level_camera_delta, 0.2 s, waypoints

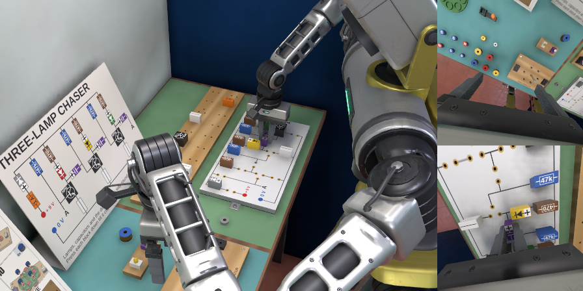R 140 908 1133, 0 100 0, -93 0 36, 15. L -87 697 565, 0 100 0, 12 0 99, 110. Base. Camera 1704, 0 64 77, 100 -1 0

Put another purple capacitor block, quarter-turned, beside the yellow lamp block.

R500500500500501500515 B500500500
